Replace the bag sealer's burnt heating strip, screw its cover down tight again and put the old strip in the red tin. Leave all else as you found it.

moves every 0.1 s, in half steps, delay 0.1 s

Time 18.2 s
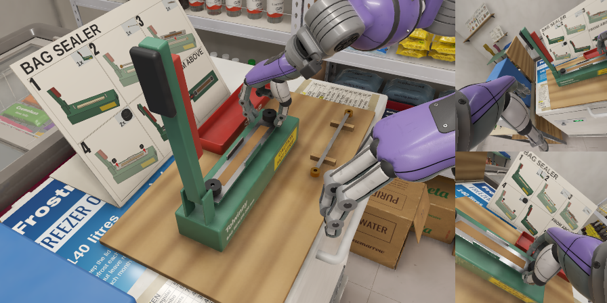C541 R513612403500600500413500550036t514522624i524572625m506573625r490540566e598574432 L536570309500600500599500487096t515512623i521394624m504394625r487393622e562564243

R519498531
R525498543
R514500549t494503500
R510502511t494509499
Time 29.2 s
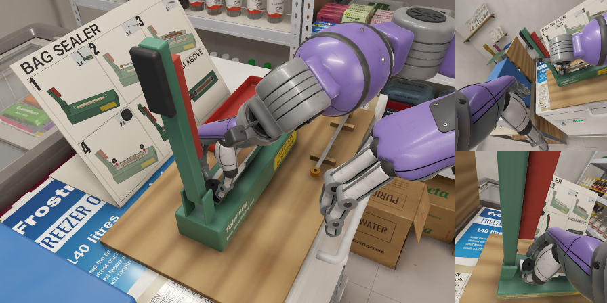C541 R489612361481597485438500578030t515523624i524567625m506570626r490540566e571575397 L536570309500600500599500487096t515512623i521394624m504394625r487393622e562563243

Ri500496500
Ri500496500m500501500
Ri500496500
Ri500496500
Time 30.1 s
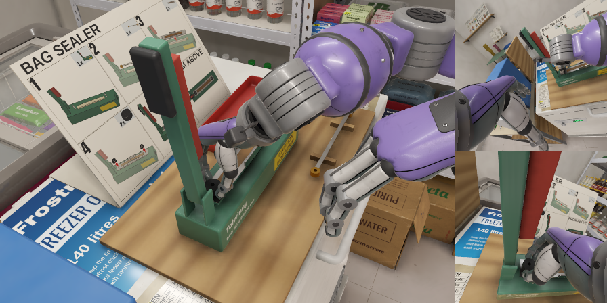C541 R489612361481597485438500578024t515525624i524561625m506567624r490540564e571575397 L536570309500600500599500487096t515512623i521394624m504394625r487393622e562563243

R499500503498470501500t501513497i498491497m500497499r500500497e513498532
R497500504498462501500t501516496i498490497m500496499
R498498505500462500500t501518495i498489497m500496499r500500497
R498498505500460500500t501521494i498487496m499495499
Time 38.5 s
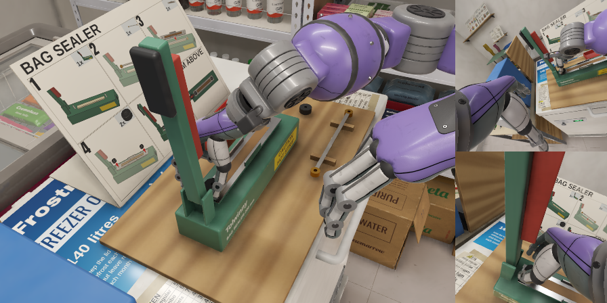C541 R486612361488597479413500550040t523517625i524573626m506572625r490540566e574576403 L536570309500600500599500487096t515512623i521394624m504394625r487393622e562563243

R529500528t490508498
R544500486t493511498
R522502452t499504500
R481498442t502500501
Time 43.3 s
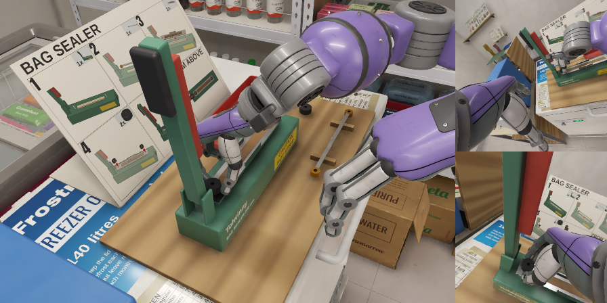C541 R489612361488597479413500550025t515521624i523562626m506560625r490540566e575576406 L536570309500600500599500487096t515512623i521394624m504394625r487393622e562563243

Rt500505499i500498499m500499499
Rt500509499i500495499m500498499r500500498
R500500500500498500500i500496499r500500497
R500500500500484500500t501508499m500497499
R497500499500470500500t501509498i499495498m500496498r500500497
R497500499500464500500t501509498m500495498r500500497
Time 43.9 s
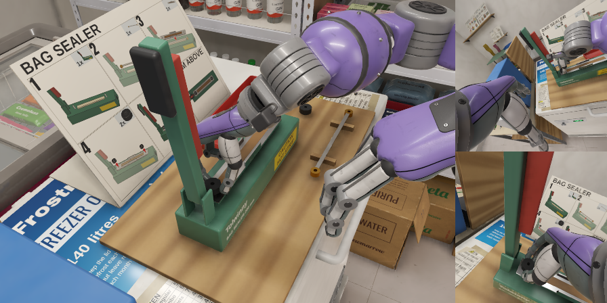C541 R489612361489597479411500546022t515524624i524561625m506560625r490540563e576576407 L536570309500600500599500487096t515512623i521394624m504394625r487393622e562563243

R498500501500464500500t500511498i499494498m500494498
R498500501500464500500m500495498r500500497
R498500501498468501500
R500498500498480501500r500501497
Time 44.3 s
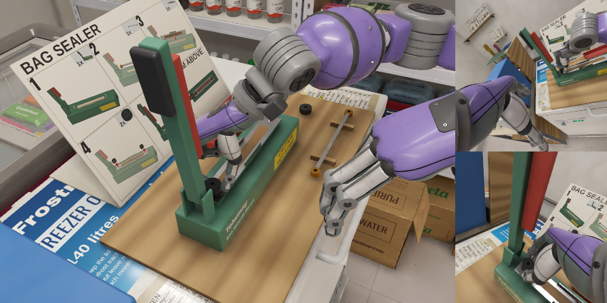C541 R488612361494597477403500523020t516524624i524561625m506558625r490540561e577578410 L536570309500600500599500487096t515512623i521394624m504394625r487393622e562563243

R502498499500492500500
R502496499
R502494499t499512497i499492498m500495498r500501498
Rt499513497i499491498m500494498
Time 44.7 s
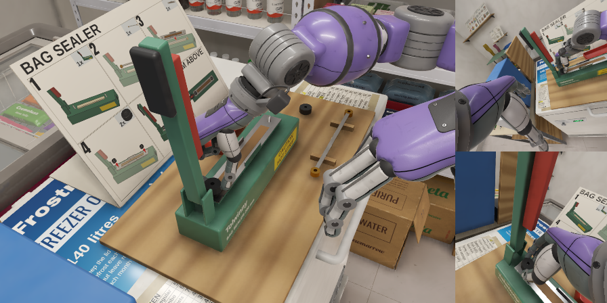C541 R488612361497597476401500510020t516525624i524561625m506559625r490541557e577579410 L536570309500600500599500487096t515512623i521394624m504394625r487393622e562563243

Rt499514496m500493497r500501499
Rr500501500
Rt500513497i498491497
Rt500510498i498493498m499494498
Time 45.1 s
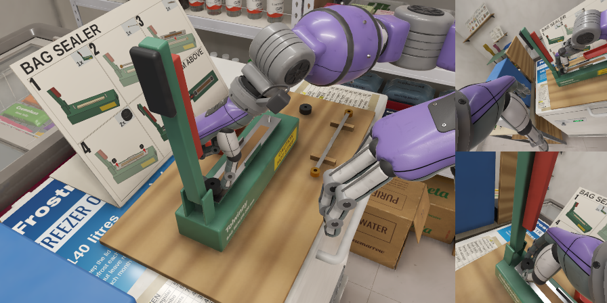C541 R488611361497597476401500511019t515525624i524561626m506559625r490542556e577579410 L536570309500600500599500487096t515512623i521394624m504394625r487393622e562563243

R500498500t500503499i500498499m500498499
Rt500499500i500501500m500501500r500499500
R502500499t500499500m500502500
R502502499500502500500t500499500i500502500m500502500
R500502500499516498500t500498500i500502500m500502500e498490496
R502502499499530498500t501495500i500507500m500507500r500500501
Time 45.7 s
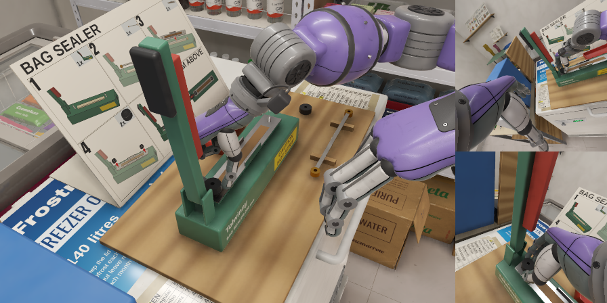C541 R489612361497597476401500513024t515523624i524563626m506561626r490542556e577579410 L536570309500600500599500487096t515512623i521394624m504394625r487393622e562563243

R502502499500536500500t501493500i500510500m500511500r500499505
R502502499500534500500t500496500i500508499r500499506
R501500502500520500500t500499500r500499506
R500500500t500503500i500501500r500499505
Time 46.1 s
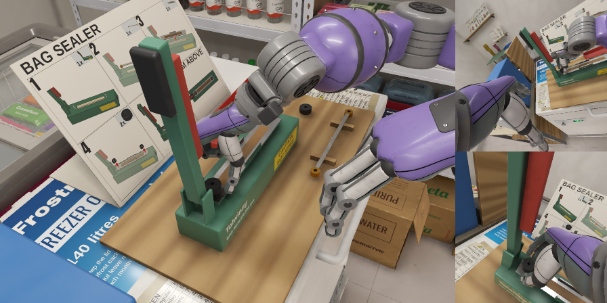C541 R489612361491597477407500537039t515517624i524572625m506572626r490541561e577577408 L536570309500600500599500487096t515512623i521394624m504394625r487393622e562563243

Rt500504500
Rr500500502
R501500502502502499500r500500501
R507500510502516499500
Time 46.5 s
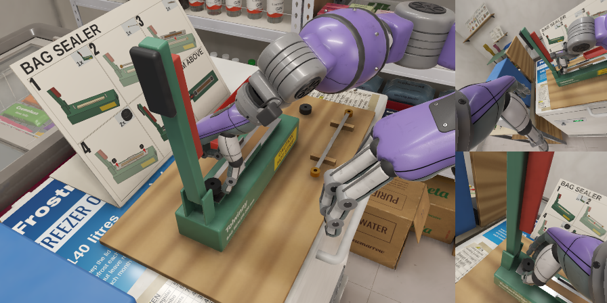C541 R489612361491597477407500538036t515521624i524573626m506572626r490540565e576577408 L536570309500600500599500487096t515512623i521394624m504394625r487393622e562563243

R515500517500528500500
R522500514500520500500
R523500502
R503500474e494492487
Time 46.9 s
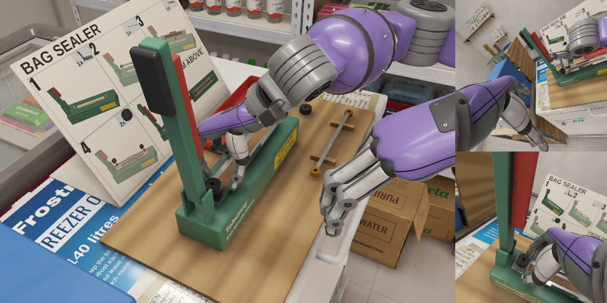C541 R491612364488597479413500550036t515521624i524573626m506572626r490540566e577576409 L536570309500600500599500487096t515512623i521394624m504394625r487393622e562563243

R475500452e476490454
R448500469
R438502505i499499499
R474502525
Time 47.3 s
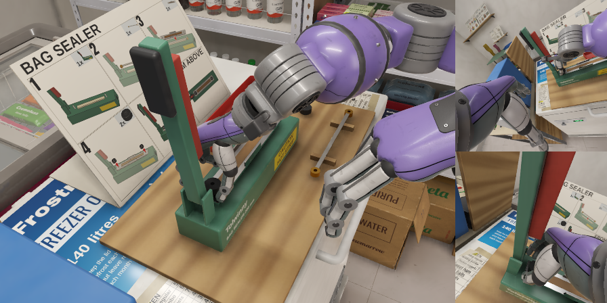C541 R485612358489597479413501550036t515521624i524573626m506573626r490540566e574575402 L536570309500600500599500487096t515512623i521394624m504394625r487393622e562563243

R518500533
R522500547
R517500554t493503500
R531500527t491509499
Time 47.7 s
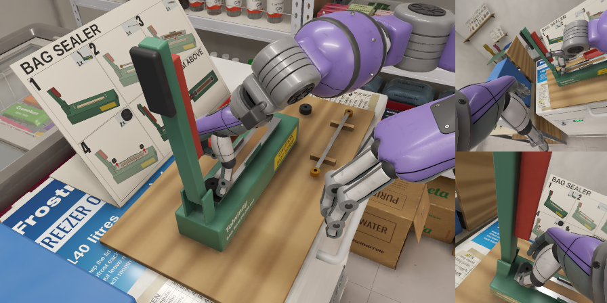C541 R487612364488597479413500550045t521512625i523572625m506573626r490540566e575576405 L537570309500600500599500487096t515512623i521394624m504394625r487393622e562563243

R544500486t493512499e517494527
R521500450t499503499e494490487
R484500443t502500500e477492456
R450502473t503498500
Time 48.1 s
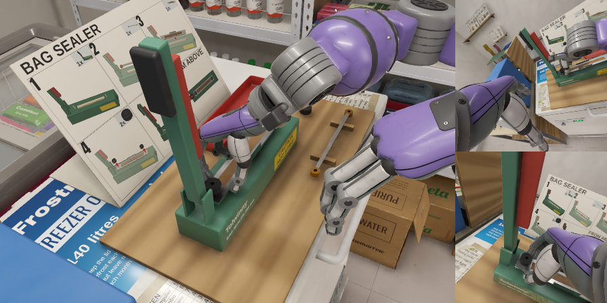C541 R491612360488597479413500550035t513523624i523574625m506573626r490540566e577575409 L537570309500600500599500487096t515512623i521394624m504394625r487393622e562563243

R436500506
R474498525
R520500533
R524500546t497502500
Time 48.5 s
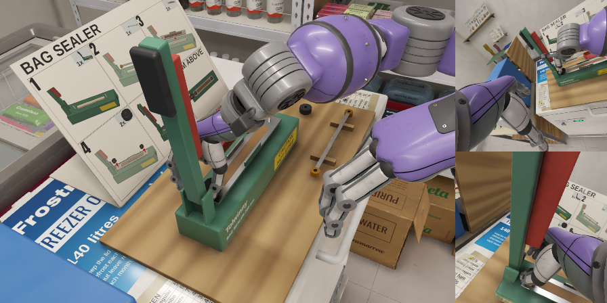C541 R483612359489597479413501550038t517519624i523573625m506573626r490540566e573575400 L536570309500600500599500487096t515512623i521394624m504394625r487393622e562563243

R513500551t492503500
R510500517t491509499
R512502474t494512499
R511500466t498508499
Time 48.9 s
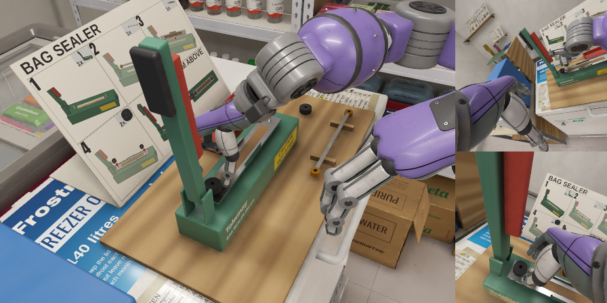C541 R488612365488597479413500550038t512520624i523573625m506573626r490540566e576576407 L536570309500600500599500487096t515512623i521394624m504394625r487393622e562563243

R504500485
Rt501503499
Rt503501500
Ri501499501m500496500
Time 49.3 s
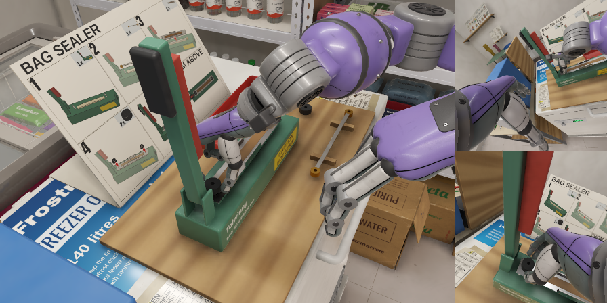C541 R489612361488597479413500550033t511524624i523573625m506573626r490540566e575576406 L536570309500600500599500487096t515512623i521394624m504394625r487393622e562563243

Rt503499501i501497501m500494500
Ri500496500
Ri500494499m500494499
Rt502500500i500494500m500494500
